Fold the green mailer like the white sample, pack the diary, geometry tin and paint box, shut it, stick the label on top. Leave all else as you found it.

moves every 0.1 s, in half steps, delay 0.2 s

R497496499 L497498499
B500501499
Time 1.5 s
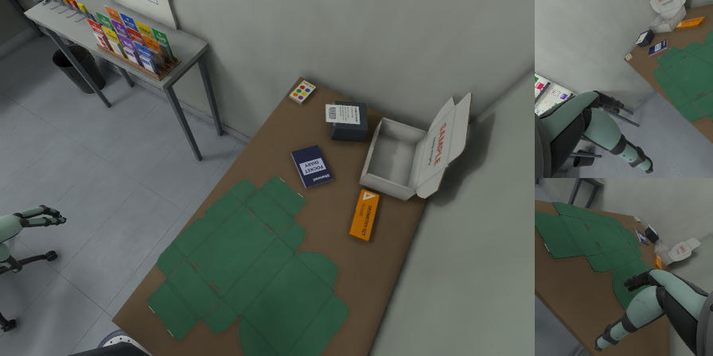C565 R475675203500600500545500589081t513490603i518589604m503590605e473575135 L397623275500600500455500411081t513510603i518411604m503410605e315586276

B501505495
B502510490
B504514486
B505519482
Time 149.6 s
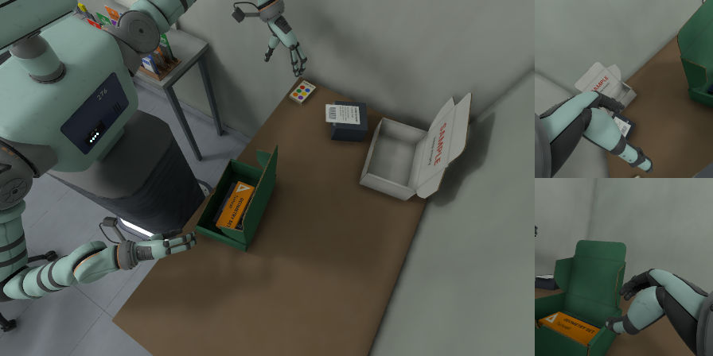C565 R451664288561559554579448468041t513513604i518566605m504566606e339680261 L515628399496600491416501554081t513510603i518413605m503410605e455604474

L547526589507508495500
L541546580507506497500
L531570565506504498500
L522588549505502496500
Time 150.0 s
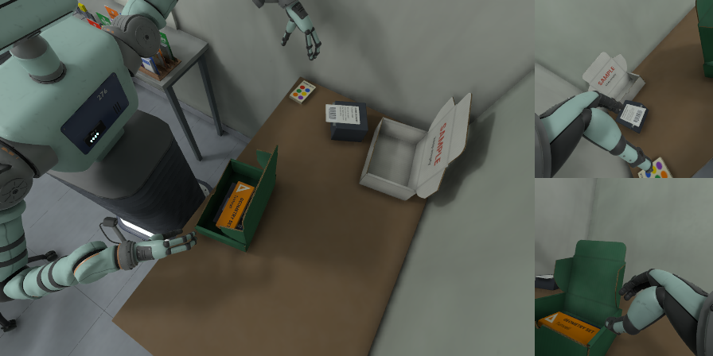C565 R451664288561559553579448468041t513513604i518566605m504566606e339680261 L526635418497600496419500559081t513510603i518413605m503410605e448596475

L518594540505502496500
L516598534
L516600534502502499500
L516598534504502498500
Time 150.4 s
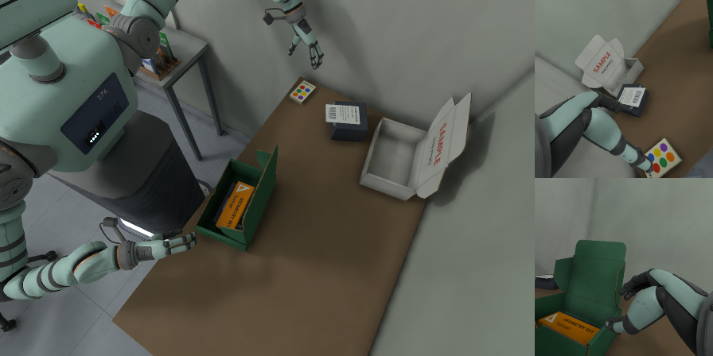C565 R451664288561559553579448467041t513513604i518566605m504566606e339680261 L531656428499600498420500560081t513510603i518413605m503410605e449602477

L514598533504502498500
L513596531503502497500
L508590520501502497500
L503576507
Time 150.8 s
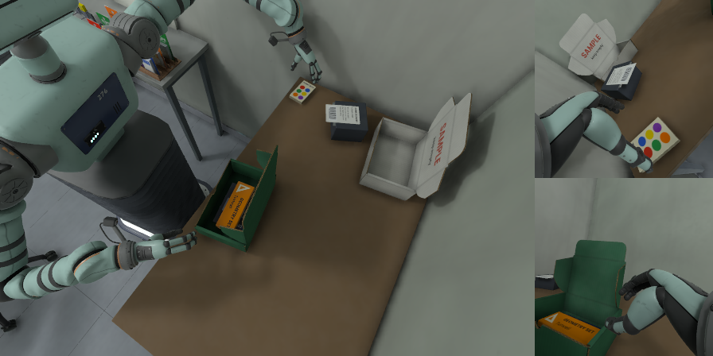C565 R451664288561559553579448468041t513513604i518566605m504566606e339680261 L535679436500600499421500561081t513510603i518413605m503410605e452618478

L499542503
L497510499502500499500
hold
L497494499
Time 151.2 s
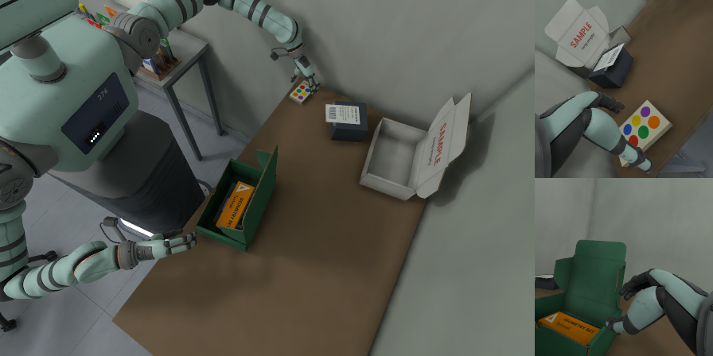C565 R451664288561559553579448468041t513513604i518566605m504566606e339680261 L536690437500600500422500562081t513510603i518413605m503410605e453626478

hold
hold
L497494499
hold
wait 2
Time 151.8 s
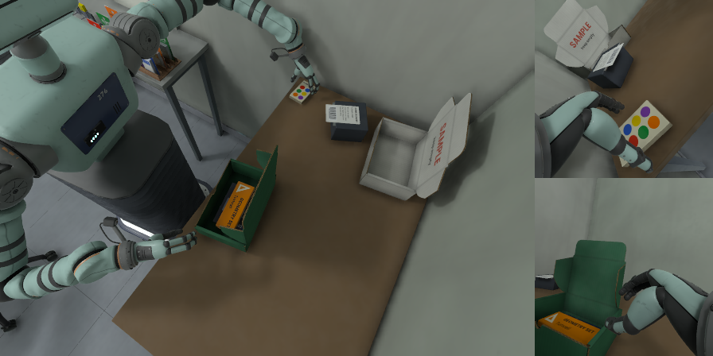C565 R451664288561559553579448468041t513513604i518566605m504566606e339680261 L536689437500600500422500562081t513510603i518413605m503410605e453626478

L497510499t500496501i500504500m500505500
L496524500i500504500
L496528500500502500500i500503500m500505500
L497526499t500496500i500499499m500504500e505516496
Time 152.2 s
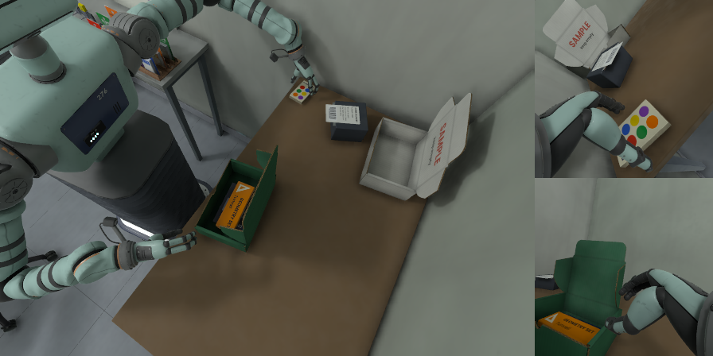C565 R451664288561559553579448468041t513513604i518566605m504566606e339680261 L536692437500600500421500562079t513507604i517418606m503414605e453628477

L497516499
Lt500499500i500494498m500501500
Lt500494501i500497499m500502500
Lt500490501i500501500m500504500
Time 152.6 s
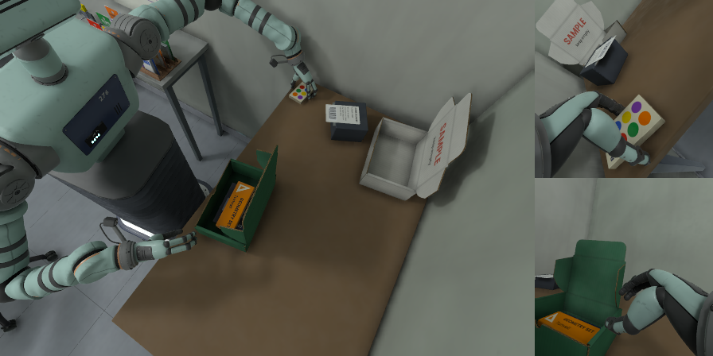C565 R451664288561559553579448468041t513513604i518566605m504566606e340681261 L536696436500600500422500563072t513504604i517420607m503417605e454630477

Lt500489501
Lt500491500i500502500m500504500
Lt500491500i500503499m500504500
Lt500491500i500503499m500504500
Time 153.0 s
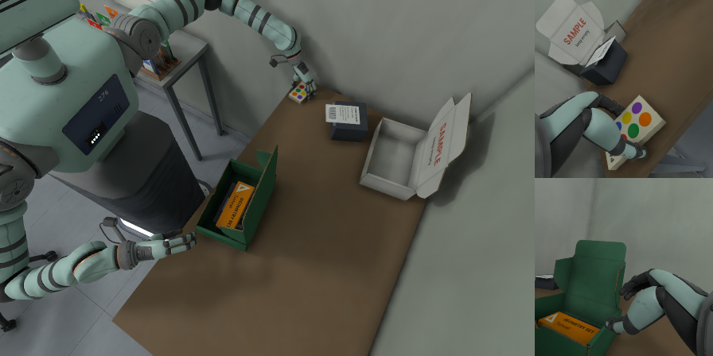C565 R451664288561559553579448468041t513513604i518566605m504566606e339681261 L536696436500600500422500563061t513495605i517423607m503421605e454630477

Lt500490500i500506499m500505500
Lt501489499i500508499m500506500
Lt501487499i500509500m500506500
Li500508500m500506500
Lt500486498i500509500m500506500
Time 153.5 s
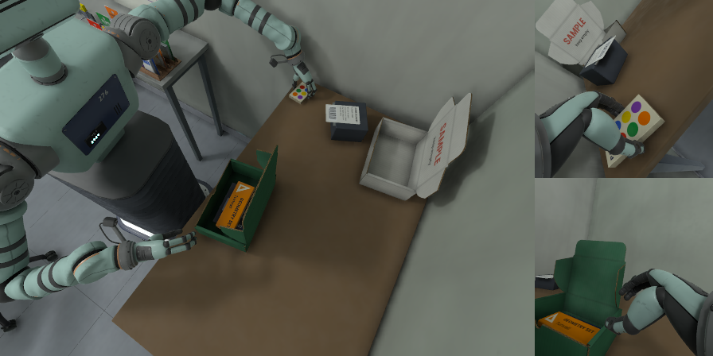C565 R451664288561559553579448467041t513513604i518566605m504566606e340681261 L536696437500600500422500563053t513491605i517425606m503425605e454630477

Lm500507500
Lt500485498
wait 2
L489458489
L478424472500498500500
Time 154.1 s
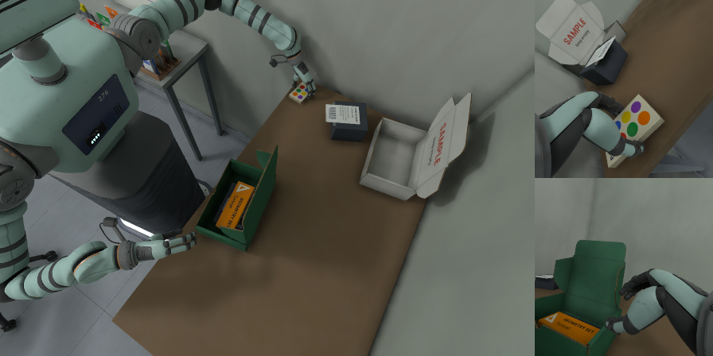C565 R451664288561559553579448468041t513513604i518566605m504566606e340681261 L536696436500600500422500563052t513491605i517426606m503426605e454630477

L457434446500496500500
L439464424500494500500
L432480413500492500500
L433482411498494501500
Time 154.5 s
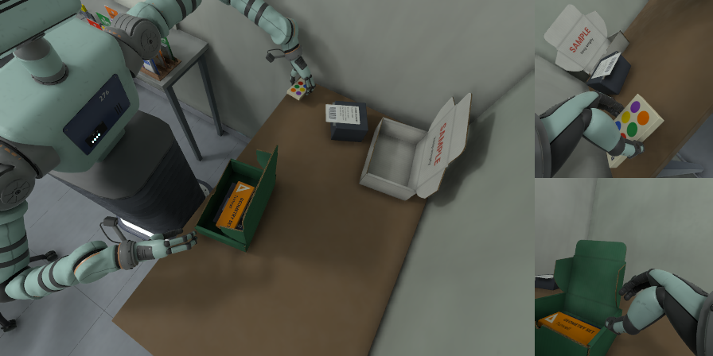C565 R451664288561559553579448468041t513513604i518566605m504566606e339681261 L529685428500600500421500561052t513491605i517426606m503426606e452616478

L431482411498494501500
L431484411498494501500
L431484411498494501500
L432482413498492501500
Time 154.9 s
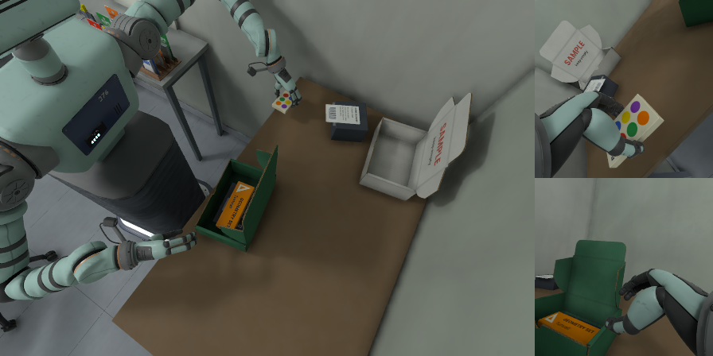C565 R451664288561559553579448467041t513513604i518566605m504566606e340681261 L515682409500600501418500557052t513491605i517426606m503426606e453616477

L434482412498492501500
L434484412498494501500
L432484413501494502500
L433484415501492502500
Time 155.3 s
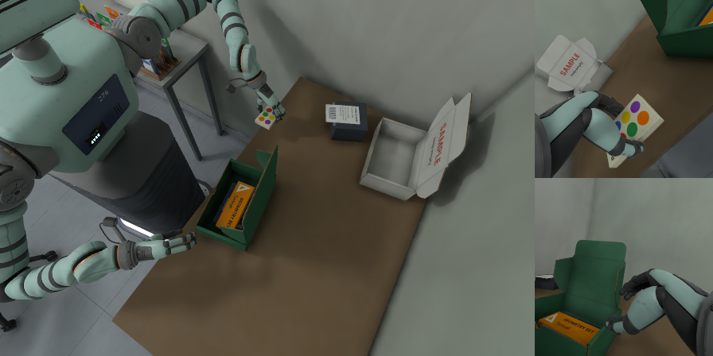C565 R451664288561559553579448468041t513513604i518566605m504566606e340681261 L500679389501600500415501552052t513491605i517426606m503426606e461629472

L435484414500492500500
L436486412500494500500
L443486407500494500500
L454486402500494500500
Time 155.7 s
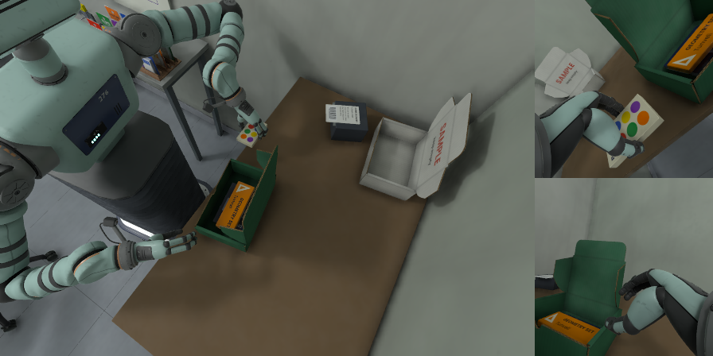C565 R451664288561559553579448467041t513513604i518566605m504566606e340681261 L485676370500600500412500547052t513491605i517426606m503426606e475641452

L465488400500494500500e538512366
L477492395498492501500
L480492394498492501500
L483494395498494501500
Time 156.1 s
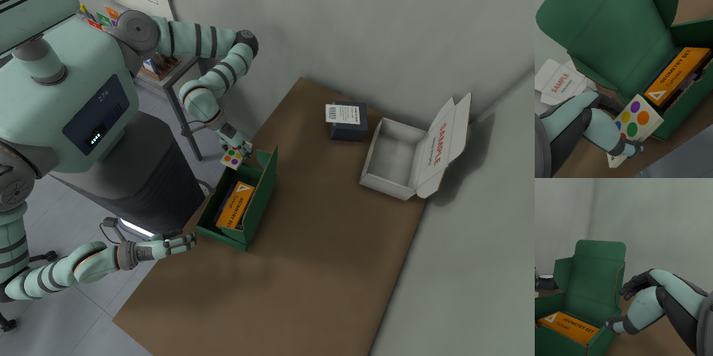C565 R451664288561559553579448467041t513513604i518566605m504566606e339680261 L476674347500600500410500543052t513491605i517426606m503426606e485644422

L487492393498494501500
L488494401498494501500t501485498i500510499m500507498e484498396
L491496441498496501500e486504439
Le493506483
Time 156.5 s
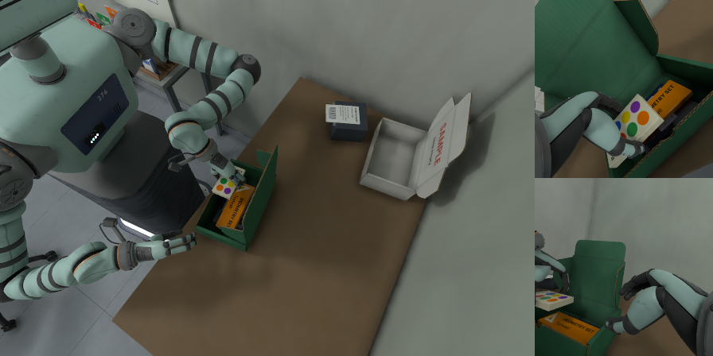C565 R451664288561559553579448467041t513513604i518566605m504566606e339680261 L473674323500600501408500539052t513491605i517426606m503426606e484641396

L502496504
Li500508500
hold
hold
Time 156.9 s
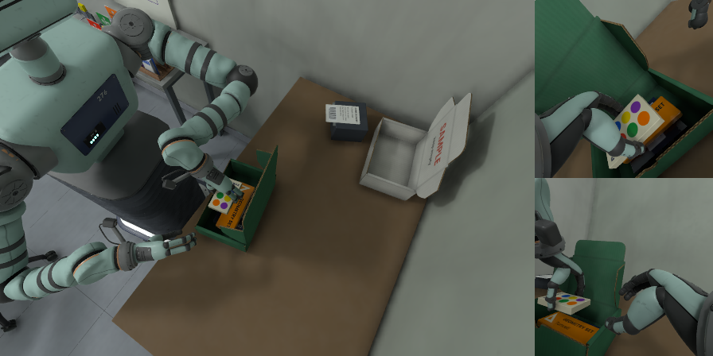C565 R451664288561559553579448467041t513513604i518566605m504566606e339680261 L472674318500600500407500537052t513492605i517427605m503426604e483642394

hold
L500498504
hold
hold
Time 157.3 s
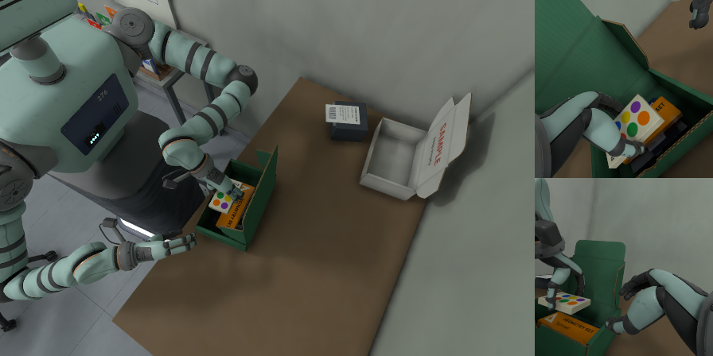C565 R451664288561559554579448467041t513513604i518566605m504566606e339680261 L472674318500600500407500537052t513491605i517427605m503426604e483642394

hold
L517510495499498498500
L532528489
L524550495
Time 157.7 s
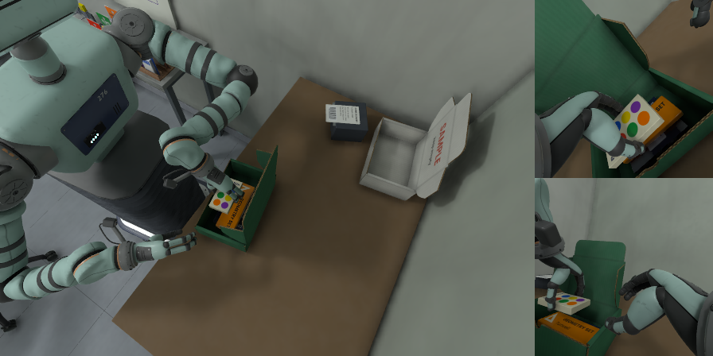C565 R451664288561559554579448467041t513513604i518566605m504566606e339680261 L473674318500600500407500537052t513491605i517427605m503426604e483643394

L509562501500500500500
L499550503
L496530502
L499514503
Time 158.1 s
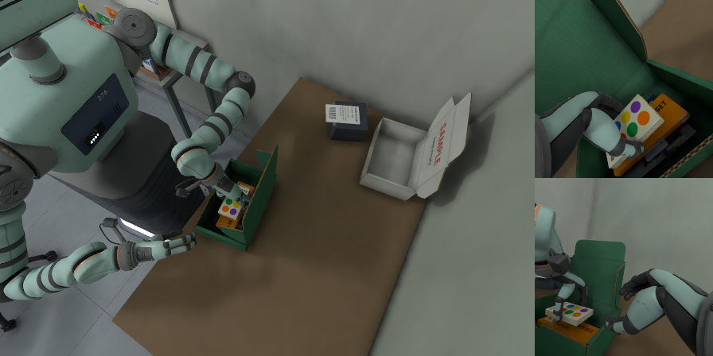C565 R451664288561559554579448467041t513513604i518566605m504566606e339680261 L477686317500600500407500536052t513491605i517427605m503426604e480651396

hold
hold
hold
Lt500492500i500504501m500503500
Lt499500500i500500501m500500501
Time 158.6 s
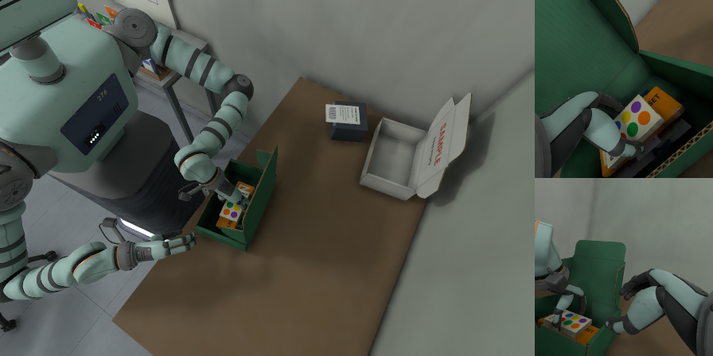C565 R451664288561559554579448467041t513513604i518566605m504566606e339680261 L477689317500600500407500537053t513492605i517426606m503426605e480652396

Lt500501500i500499500m500499500
Lt500501500i500499500m500499500
Lt500502500i500498499m500498499
Lt500502500i500497500m500497500
Lt500511500i500492500m500492500
Lt500509500i500494500m500494501
Li500498499
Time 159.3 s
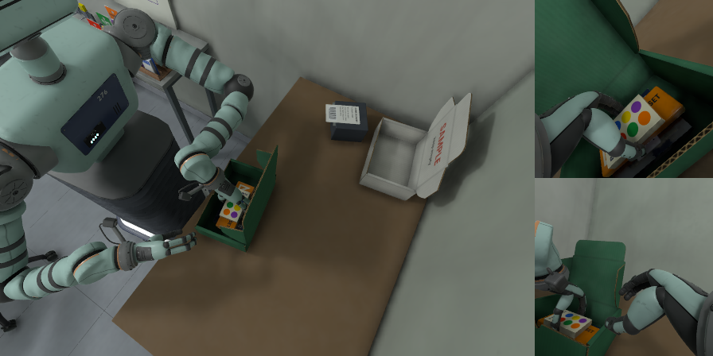C565 R451664288561559554579448467041t513513604i518566605m504566606e339680261 L477689317500600500407500537064t513497605i517420606m503421605e480652396

hold
hold
Lm500501500
L498488501
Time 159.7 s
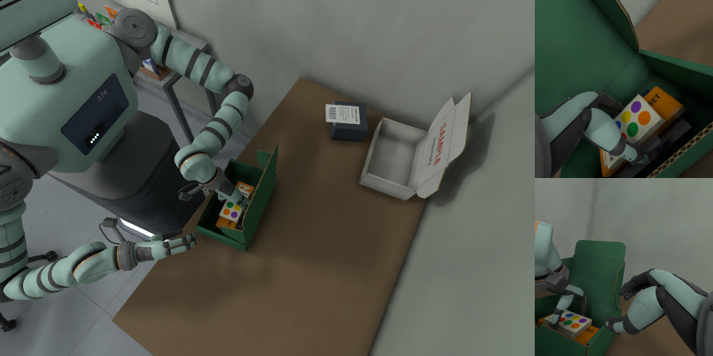C565 R451664288561559554579448467041t513513604i518566605m504566606e339680261 L477689317500600500407500537073t513503605i517419605m503417605e480652396

L498470501
L495452504
L491436506
L477434512
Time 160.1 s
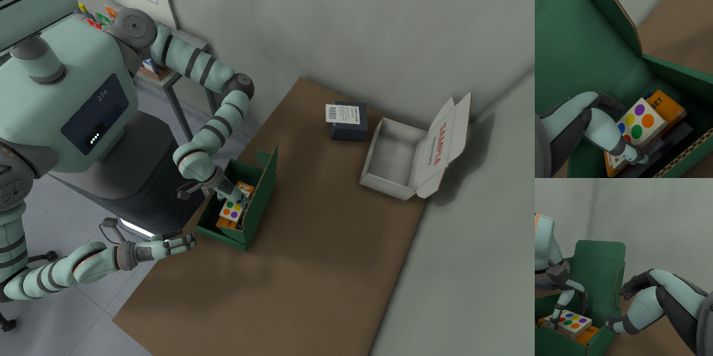C565 R451664288561559554579448467041t513513604i518566605m504566606e339680261 L477683317500600500407500537072t513503605i517418605m503418605e481649395

L458446519
L457464517
L478482509
L493494505
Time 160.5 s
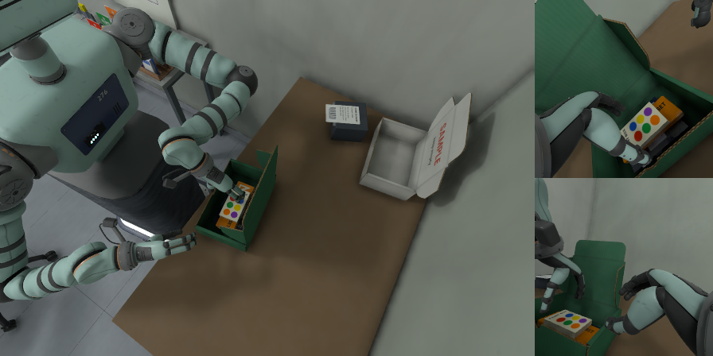C565 R451664288561559554579448467041t513513604i518566605m504566606e339680261 L470672319501600499407501537072t513503605i517418605m503418605e483640393

hold
hold
hold
hold
hold
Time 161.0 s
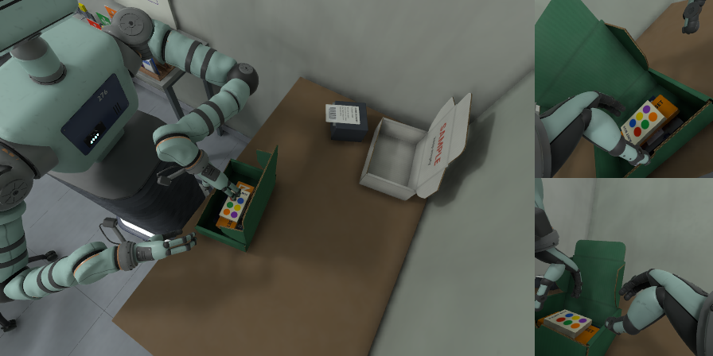C565 R451664288561559554579448467041t513513604i518566605m504566606e339680261 L470672320500600500407500537072t513503605i517418605m503418605e484640393

L496496502
hold
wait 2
Re506514515
Re516538545
